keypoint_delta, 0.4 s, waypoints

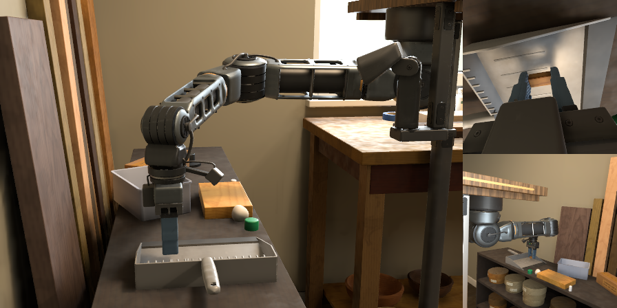R -115 379 927, 1 100 0, -13 0 99, 33. Camera 422, 0 22 98, 100 0 0

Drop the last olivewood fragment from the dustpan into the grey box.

R484442568496499534505499470
